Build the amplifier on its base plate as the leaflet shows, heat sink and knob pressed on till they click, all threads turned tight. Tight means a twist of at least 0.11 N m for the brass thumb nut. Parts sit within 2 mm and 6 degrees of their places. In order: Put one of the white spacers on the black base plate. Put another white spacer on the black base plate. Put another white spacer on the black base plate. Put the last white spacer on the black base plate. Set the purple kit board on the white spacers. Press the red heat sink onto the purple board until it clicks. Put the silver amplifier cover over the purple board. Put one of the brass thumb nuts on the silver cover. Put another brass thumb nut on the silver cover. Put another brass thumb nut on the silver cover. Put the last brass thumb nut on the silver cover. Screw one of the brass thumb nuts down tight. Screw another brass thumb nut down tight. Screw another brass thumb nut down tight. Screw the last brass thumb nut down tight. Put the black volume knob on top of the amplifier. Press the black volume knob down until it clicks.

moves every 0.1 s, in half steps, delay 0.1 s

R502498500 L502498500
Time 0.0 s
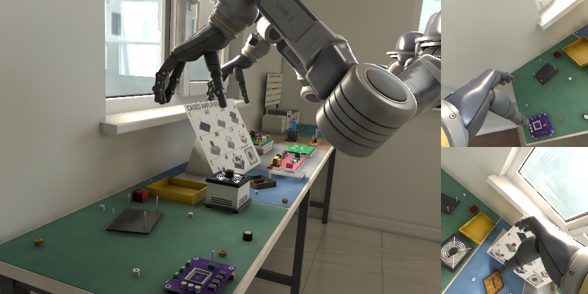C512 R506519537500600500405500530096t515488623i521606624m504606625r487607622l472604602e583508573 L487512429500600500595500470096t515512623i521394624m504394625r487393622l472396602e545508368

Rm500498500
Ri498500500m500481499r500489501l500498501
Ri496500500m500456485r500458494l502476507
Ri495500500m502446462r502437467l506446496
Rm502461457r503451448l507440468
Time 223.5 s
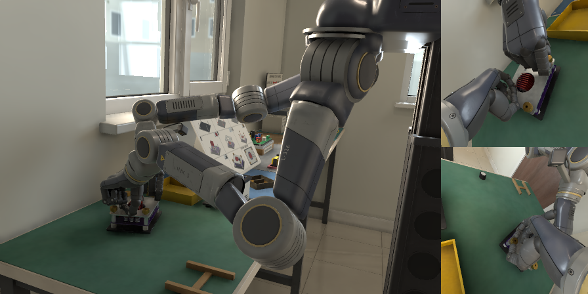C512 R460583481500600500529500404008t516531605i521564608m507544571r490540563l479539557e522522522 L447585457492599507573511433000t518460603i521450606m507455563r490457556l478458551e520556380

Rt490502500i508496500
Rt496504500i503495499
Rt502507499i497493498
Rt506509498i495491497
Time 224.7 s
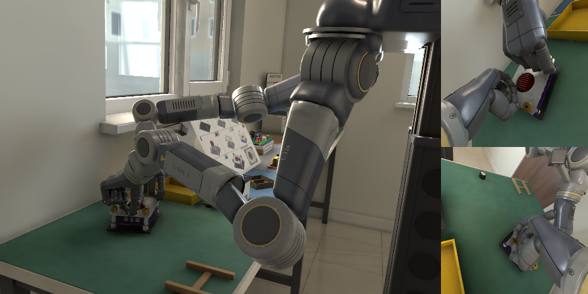C512 R460583481500600500529500404002t515535606i520559608m507544571r490540563l479539557e521522522 L447585457492599507573511433000t518459603i521450606m507455563r490457556l478458551e520556380

Rt505507497i499493497
Rt503499500i499500500
Rt502498500i499503500
Rt502497500i499504500
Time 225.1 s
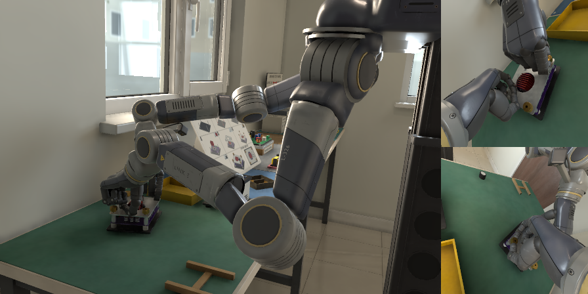C512 R460583481500600500529500404004t519533606i518561608m507544571r490540563l479539557e521522522 L447585457492599507573511433000t518459603i521450606m507455563r490457556l478458551e520556380

Rt499498500i501503500
Rt494499500i505501500
Rt490501500i509498500
Rt489502500i509496500
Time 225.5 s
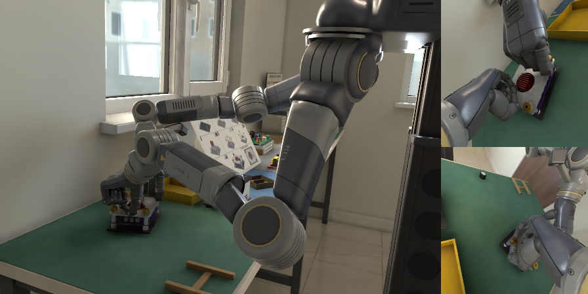C512 R460583481500600500529500404007t515531606i521564608m507544571r490540563l479539557e522522522 L447585457492599507573511433000t518459603i521450606m507455563r490457556l478458551e520556380

Rt494503500i506495499
Rt500506499i500494498
Rt505508498i496492497
Rt506509497i495492497
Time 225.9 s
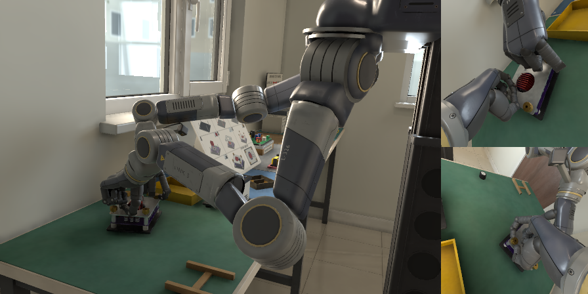C512 R460583481500600500529500404000t509537605i528557607m507544571r490540563l479539557e522522522 L447585457492599507573511433000t518459603i521450606m507455563r490457556l478458551e520556380

Rt505505498
Rt506505498i496494497
Rt506504498i495494497
Rt507504497i495494496
Rt507505497i495494496
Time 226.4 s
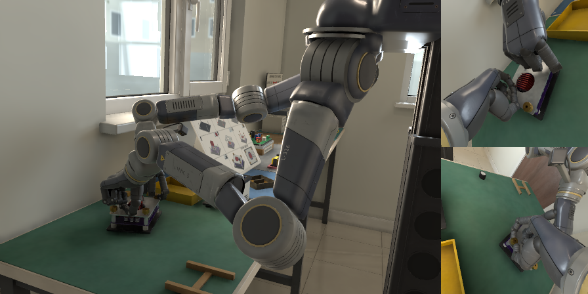C512 R460583481500600500529500404000t512536606i525558608m507544571r490540563l479539557e522522522 L447585457492599507573511433000t518459603i521450606m507455563r490457556l478458551e520556380

Rt507506496i496494496
Rt507507496
hold
Ri500493497
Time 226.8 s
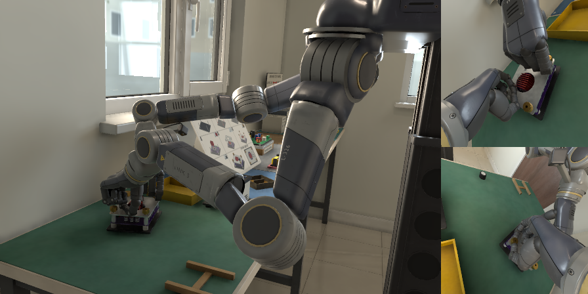C512 R460583481500600500529500404002t517535606i519560608m507544571r490540563l479539557e521522522 L447585457492599507573511433000t518459603i521450606m507455563r490457556l478458551e520556380

Rt502498500i499502500
Rt502497500i499505500
Rt501497500
Rt496499500i503502500
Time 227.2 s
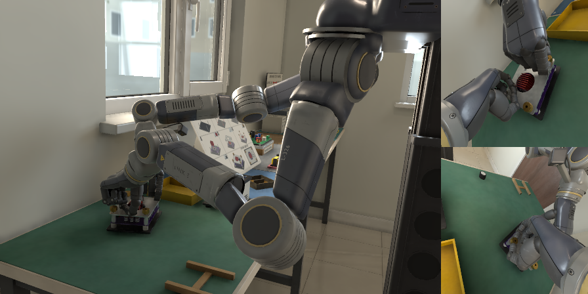C512 R460583481500600500529500404006t519532606i518563608m507544571r490540563l479539557e521522522 L447585457492599507573511433000t518459603i521450606m507455563r490457556l478458551e520556380

Rt491500500i508499500
Rt489502500i510496500
Rt491503500i507495499
Rt498505500i502494499
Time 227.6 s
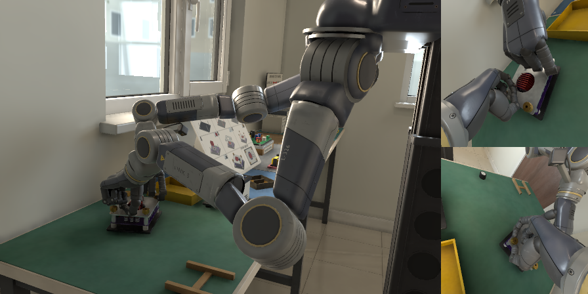C512 R460583481500600500529500404005t509532606i527562608m507544571r490540563l479539557e522522522 L447585457492599507573511433000t518459603i521450606m507455563r490457556l478458551e520556380

Rt503507499i497493498
Rt506509497i495491497
Rt506506498i495493497
hold
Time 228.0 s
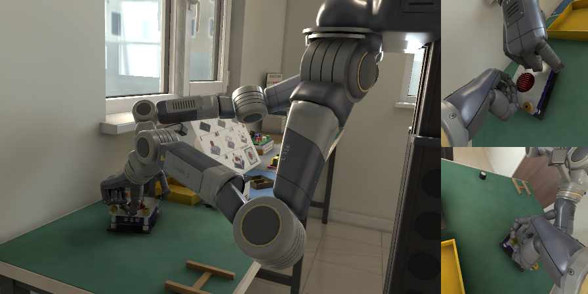C512 R460583481500600500529500404000t510538606i527556608m507544571r490540563l479539557e522522522 L447585457492599507573511433000t518459603i521450606m507455563r490457556l478458551e520556380

Rt506504498
Rt506504497i496494496
Rt507505496i496494496
Rt507505496i496494496
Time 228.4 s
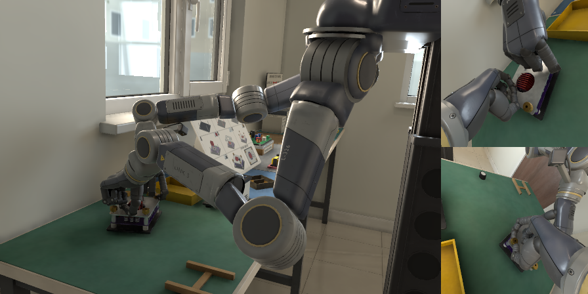C512 R460583481500600500529500404000t512536606i524558608m507544571r490540563l479539557e521522522 L447585457492599507573511433000t518459603i521450606m507455563r490457556l478458551e520556380

Rt507506496i497494496
Ri497493496
Rt505507497i499493497
Rt502499500i499500500
